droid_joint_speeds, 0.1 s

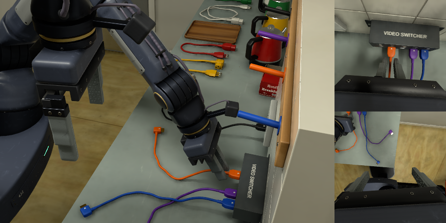R joints -14 9 7 86 -20 93 21, 402 -193 344, 0 0 -100, 0 -100 0, 110. L joints -30 54 -13 86 -37 21 41, 613 12 61, 49 -8 -87, -18 -98 0, 17. Torso joints 531. Camera 561 -557 648, -10 79 -60, 99 12 0

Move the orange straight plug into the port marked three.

[0.00, 0.00, 0.00, 0.00, 0.00, 0.00, 0.00, 0.00, 0.00, 0.00, 0.00, 0.00, 0.00, 0.00, 0.00, 1.00, 0.000]
